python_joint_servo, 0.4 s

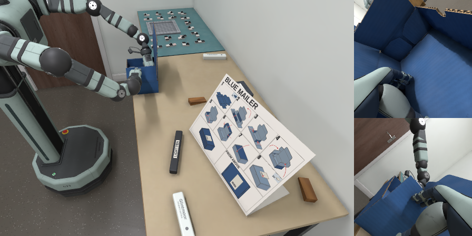R joints 96 35 29 69 -46 -45 -79, 542 -135 886, 5 52 -85, 10 85 52, 79, tips 13 -8 104, 18 82 106, 4 85 105, -10 86 103. L joints 90 5 26 45 -15 -39 -75, 611 51 793, 2 -2 -100, -21 98 -2, 81, tips 13 6 103, 17 -87 105, 3 -89 105, -11 -87 102. Torso joints 719. Base. Camera 598 -1027 1511, 12 69 -71, 99 -16 1
right.servo_j([1.670, 0.618, 0.512, 1.204, -0.801, -0.782, -1.381])
right.gripper.move(0.079)
right.move_thumb(0.013, -0.008, 0.104)
right.move_index(0.018, 0.082, 0.106)
right.move_middle(0.004, 0.085, 0.105)
right.move_ring(-0.010, 0.086, 0.103)
left.servo_j([1.570, 0.093, 0.454, 0.781, -0.267, -0.686, -1.302])
left.gripper.move(0.081)
left.move_thumb(0.013, 0.006, 0.103)
left.move_index(0.017, -0.087, 0.105)
left.move_middle(0.003, -0.089, 0.105)
left.move_ring(-0.011, -0.087, 0.102)
torso.move(0.719)
base.move(0.000, 0.000, 0.000)

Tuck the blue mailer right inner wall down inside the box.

right.servo_j([1.334, 0.508, 0.889, 0.809, -0.873, -1.058, -1.300])
right.gripper.move(0.073)
right.move_thumb(0.012, -0.001, 0.104)
right.move_index(0.018, 0.085, 0.105)
right.move_middle(0.003, 0.081, 0.105)
right.move_ring(-0.010, 0.084, 0.103)
left.servo_j([1.539, 0.076, 0.450, 0.742, -0.250, -0.703, -1.300])
left.gripper.move(0.066)
left.move_thumb(0.012, 0.003, 0.104)
left.move_middle(0.002, -0.085, 0.107)
